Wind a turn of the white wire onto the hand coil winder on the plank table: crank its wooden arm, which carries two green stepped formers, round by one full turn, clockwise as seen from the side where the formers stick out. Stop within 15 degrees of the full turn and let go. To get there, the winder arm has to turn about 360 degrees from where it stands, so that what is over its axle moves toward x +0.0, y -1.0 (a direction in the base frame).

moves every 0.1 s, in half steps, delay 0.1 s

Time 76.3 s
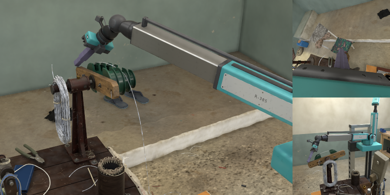C528 R432712719435573519570548553000e497664690

hold
hold
hold
hold
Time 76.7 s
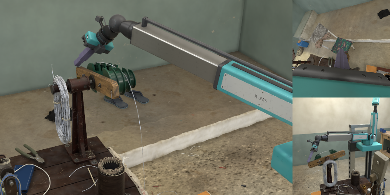C528 R432712719435573519570548553000e497664690

R505492495
R516480488501498498500
R534460474503498497500
R547444463503498495500
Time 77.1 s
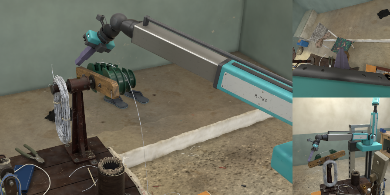C528 R434709717435574519570548553000e498662689

R558436451503496495500
R565434443504496493500
R571440436504496493500
R572446430503496495500
